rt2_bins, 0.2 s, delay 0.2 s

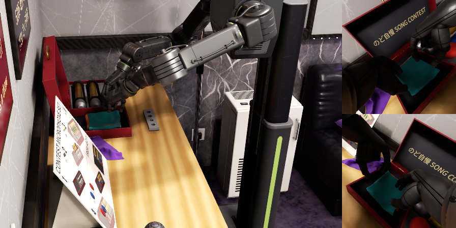R 493 -145 102, -2 26 -96, 97 23 4, 30, tips 13 18 104, 20 61 105, 5 61 105, -8 34 55, -18 32 50. L 497 -62 101, -2 -26 -97, -98 20 -3, 29, tips 13 -18 105, 20 -60 105, 5 -61 105, -8 -34 56, -18 -33 50. Base. Camera 612 1489 911, -18 -86 -47, -98 19 3

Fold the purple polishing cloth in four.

0 133 156 139 121 127 123 141 128 128 128 128 129 128 128 129 128 128 128 128 128 128 128 128 161 137 138 126 131 144 128 129 129 128 127 128 128 127 128 128 128 128 128 128 128 128 128 128
